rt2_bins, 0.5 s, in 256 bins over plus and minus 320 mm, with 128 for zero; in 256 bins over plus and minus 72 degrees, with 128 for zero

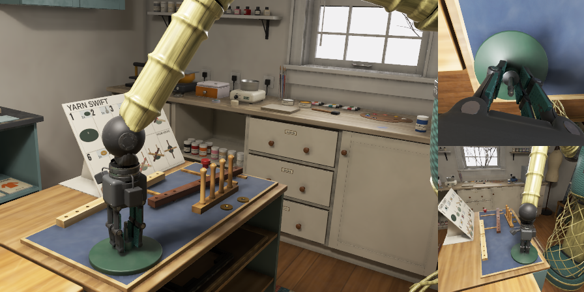R 784 103 56, 0 1 -100, -59 -81 0, 29. Base. Camera 377 867 525, 25 -93 -28, -96 -27 4

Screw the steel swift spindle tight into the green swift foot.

0 128 128 128 128 128 40 207 128 128 128
